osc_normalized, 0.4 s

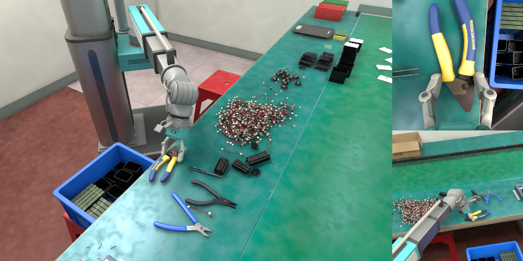R 70 -760 762, -28 -33 -90, -77 64 0, 44. Camera 21 -1327 1343, 16 74 -65, 98 -22 -1

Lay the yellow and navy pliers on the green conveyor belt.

[0.000, 0.000, 0.000, 0.000, 0.000, 0.000, 0.03]
